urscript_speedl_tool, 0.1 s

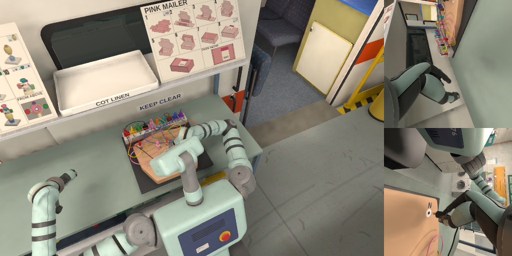R -162 999 614, -54 82 21, -39 -2 -92, 2, tips 14 29 105, 13 49 106, 6 38 52. L -533 917 515, -53 73 43, -64 0 -77, 16, tips 13 -19 105, 13 -59 105, 5 -36 62. Base. Camera 1096, -1 76 65, 100 2 0

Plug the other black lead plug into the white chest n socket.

speedl(in_tool([0.001, 0.004, 0.016, 0.02, -0.18, -0.01]), a=5) # right
rq_move(255) # right
set_thumb([0.000, 0.000, 0.000]) # right
set_index([0.000, 0.000, 0.000]) # right
set_middle([0.000, 0.000, 0.000]) # right
speedl(in_tool([0.000, 0.000, 0.000, 0.00, 0.00, 0.00]), a=5) # left
rq_move(203) # left
set_thumb([0.000, 0.000, 0.000]) # left
set_index([0.000, 0.000, 0.000]) # left
set_middle([0.000, 0.000, 0.000]) # left
set_base([0.000, 0.000, 0.00])
